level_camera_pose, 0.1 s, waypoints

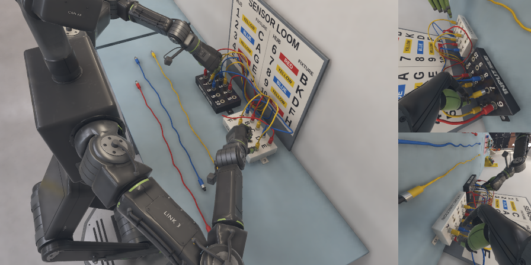R 169 807 570, 71 64 30, -42 4 91, 12, tips 15 28 124, 15 66 125, 6 43 74, -10 41 66, -22 39 60. L 65 800 927, 37 80 48, -68 -11 72, 0, tips 15 -40 126, 16 -55 127, 6 -45 63, -10 -43 56, -22 -41 51. Base. Camera 896, 0 79 61, 100 0 0
R542702392571564530458504591012t500500500i500500500m500500500r500500500l500500500 L516700482537580548432489572000t500500500i500500500m500500500r500500500l500500500 B500500500

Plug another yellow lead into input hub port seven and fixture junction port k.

Rt501499500 L517700481541579545437489577000t501482494i503518493m500500501
